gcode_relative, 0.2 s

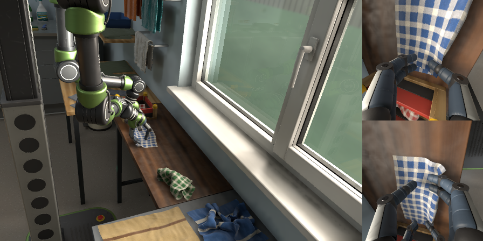R 367 83 26, 26 -1 -97, -97 2 -26, 22, tips 0 -20 146, 12 19 146, -12 19 147. L 388 239 27, 33 0 -94, -94 0 -33, 22, tips 0 20 145, 12 -20 147, -12 -19 147. Base. Camera -38 -1076 822, 41 77 -48, 90 -42 10

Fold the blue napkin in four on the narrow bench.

T1 G91 G1 X-4.7 Y2.6 Z0.4 A0.0 B0.0 C0.0 S22.0
T2 G91 G1 X-5.1 Y3.1 Z-0.3 A-0.1 B-0.1 C0.0 S22.5
